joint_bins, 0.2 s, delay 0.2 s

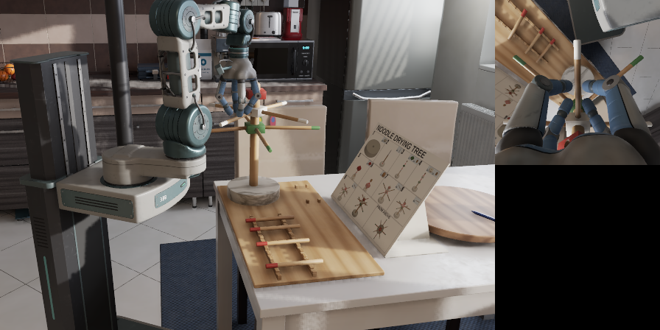R joints -10 -69 -12 113 -3 79 -40, 253 295 1082, 0 0 -100, -54 84 0, 32, tips 0 -25 158, 25 0 157, 0 25 158, -25 0 157. Torso joints 582. Base. Camera 816 -1087 1439, -34 88 -34, 93 36 1

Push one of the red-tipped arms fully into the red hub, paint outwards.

141 138 122 130 117 131 145 52 128 128 128 128 128 128 128 128 128 128 128 128 128 128 128 128
